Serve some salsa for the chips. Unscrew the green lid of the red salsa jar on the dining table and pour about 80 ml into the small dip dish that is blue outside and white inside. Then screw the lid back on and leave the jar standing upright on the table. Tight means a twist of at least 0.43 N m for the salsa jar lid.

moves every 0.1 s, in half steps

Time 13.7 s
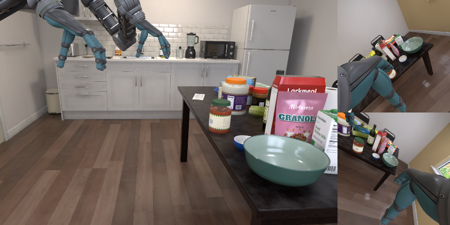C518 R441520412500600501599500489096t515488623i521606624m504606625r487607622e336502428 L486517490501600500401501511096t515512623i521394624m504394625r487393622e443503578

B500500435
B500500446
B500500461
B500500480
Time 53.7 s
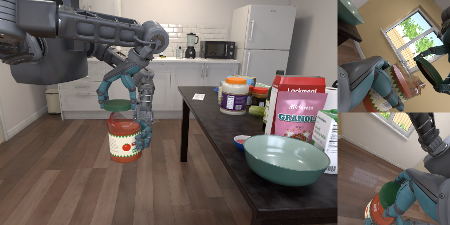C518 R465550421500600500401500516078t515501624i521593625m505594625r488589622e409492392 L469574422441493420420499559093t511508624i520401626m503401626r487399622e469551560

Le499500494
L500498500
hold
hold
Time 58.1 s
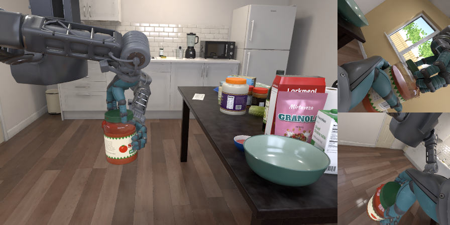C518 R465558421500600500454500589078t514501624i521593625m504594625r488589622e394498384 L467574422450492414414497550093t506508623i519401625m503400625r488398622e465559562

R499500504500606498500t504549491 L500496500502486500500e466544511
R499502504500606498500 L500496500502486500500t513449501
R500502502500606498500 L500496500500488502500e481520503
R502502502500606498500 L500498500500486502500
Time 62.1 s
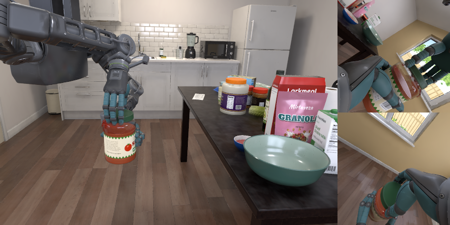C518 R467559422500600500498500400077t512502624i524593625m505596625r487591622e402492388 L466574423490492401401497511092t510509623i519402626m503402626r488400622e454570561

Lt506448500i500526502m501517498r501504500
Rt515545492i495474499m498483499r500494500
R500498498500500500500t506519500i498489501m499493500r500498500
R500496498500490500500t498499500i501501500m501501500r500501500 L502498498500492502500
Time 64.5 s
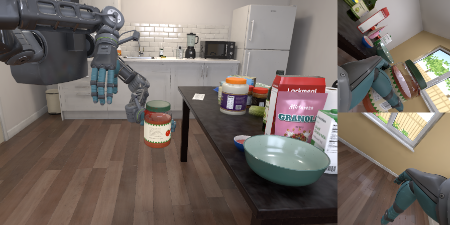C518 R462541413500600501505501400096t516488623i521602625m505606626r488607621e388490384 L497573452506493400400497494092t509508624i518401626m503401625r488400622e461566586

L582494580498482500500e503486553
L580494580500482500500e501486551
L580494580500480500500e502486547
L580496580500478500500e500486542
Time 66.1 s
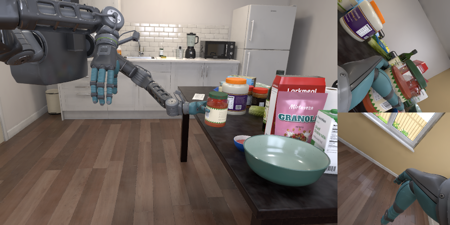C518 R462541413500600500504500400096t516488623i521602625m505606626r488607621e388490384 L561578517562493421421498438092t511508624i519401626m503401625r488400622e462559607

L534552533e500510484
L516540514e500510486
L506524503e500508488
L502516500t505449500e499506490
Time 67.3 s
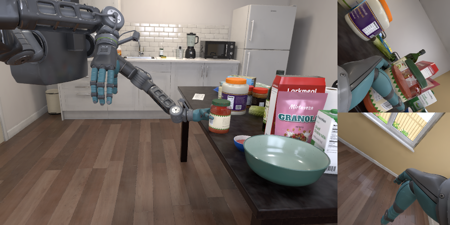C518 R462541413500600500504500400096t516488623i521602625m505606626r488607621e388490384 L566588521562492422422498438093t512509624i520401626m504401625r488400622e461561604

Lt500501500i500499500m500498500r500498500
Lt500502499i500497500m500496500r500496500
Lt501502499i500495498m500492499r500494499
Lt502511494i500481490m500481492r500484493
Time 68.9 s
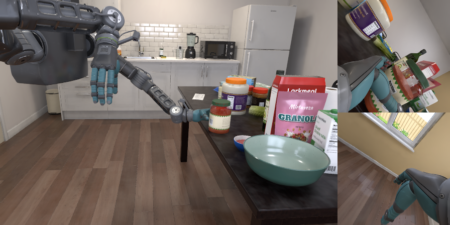C518 R462541413500600500504500400096t516488623i521602625m505606625r488607621e388490384 L566589521562493422422498438096t515531612i521377612m504375613r488375610e461561604

hold
hold
L497500504
L490502511
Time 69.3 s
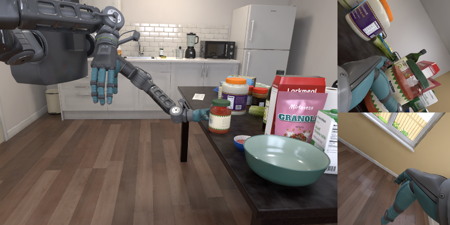C518 R462541413500600500504500400096t516488623i521602625m505606626r488607621e388490384 L566589521562493422422498438096t515531612i521377612m504375613r488375610e461561604

L483502522
L473500535
L464496543
L452492554
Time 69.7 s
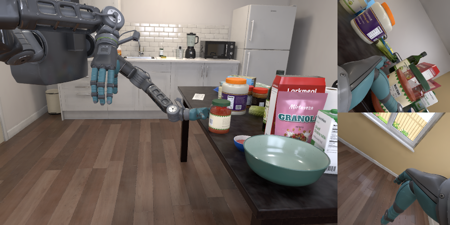C518 R462541413500600500504500400096t516488623i521602625m505606626r488607621e388490384 L561589527562493422422498438096t515531612i521377612m504375613r488375610e458560611

L443486559
L437482558e469472576
L434476551
L435470547
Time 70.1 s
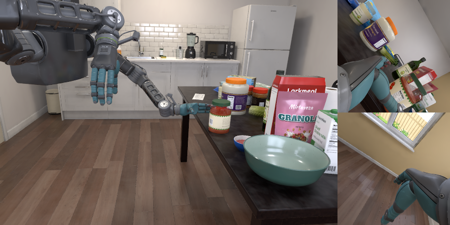C518 R462541413500600500504500400096t516488623i521602625m505606626r488607621e388490384 L549585539562493422422498438096t515531612i521377612m504375613r488375610e452556626

L437468544
L451470535
L466478524
L484488510
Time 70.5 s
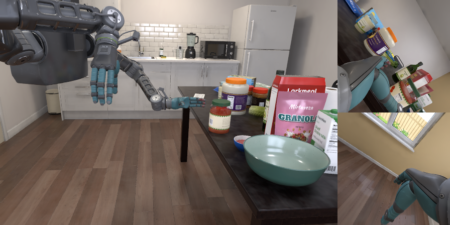C518 R462541413500600500504501400096t516488623i521603625m505606625r488607621e388490384 L538579546562493422422498438096t515531612i521377612m504375613r488375610e446550636

hold
hold
hold
hold
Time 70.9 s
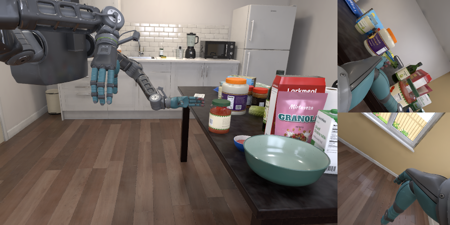C518 R462541413500600500504500400096t516488623i521603625m505606626r488607621e388490384 L538579546562493422422498438096t515531612i521377612m504375613r488375610e445549637

hold
L500500502
hold
L500502502
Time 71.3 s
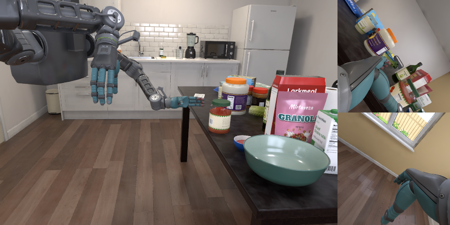C518 R462541413500600500504500400096t516488623i521603625m505606626r488607621e388490384 L538579547562493422422498438096t515531612i521377612m504375613r488375610e445549637

hold
hold
hold
hold
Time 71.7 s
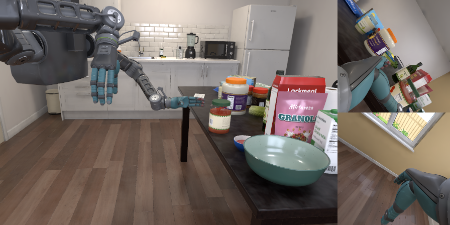C518 R462541413500600500504500400096t516488623i521603625m505606626r488607621e388490384 L538579547562493422422498438096t515531612i521377612m504375613r488375610e445549637

hold
hold
hold
hold
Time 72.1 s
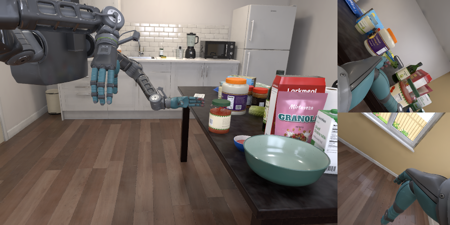C518 R462541413500600500504500400096t516488623i521603625m505606626r488607621e388490384 L538579547562493422422498438096t515531612i521377612m504375613r488375610e445549637

hold
hold
hold
hold
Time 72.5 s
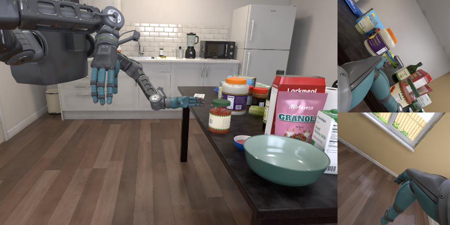C518 R462541413500600500504500400096t516488623i521603625m505606625r488607621e388490384 L538579547562493422422498438096t515531612i521377612m504375613r488375610e445549637

hold
hold
hold
hold
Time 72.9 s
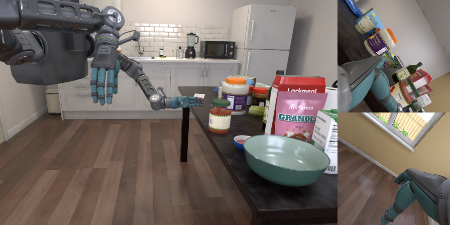C518 R462541413500600500504500400096t516488623i521603625m505606626r488607621e388490384 L538579547562493422422498438096t515531612i521377612m504375613r488375610e445549637

hold
hold
hold
hold
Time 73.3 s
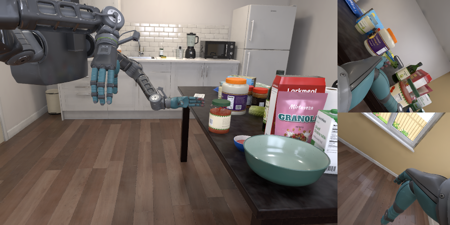C518 R462541413500600500504500400096t516488623i521603625m505606626r488607621e388490384 L538579547562493422422498438096t515531612i521377612m504375613r488375610e445549637

done
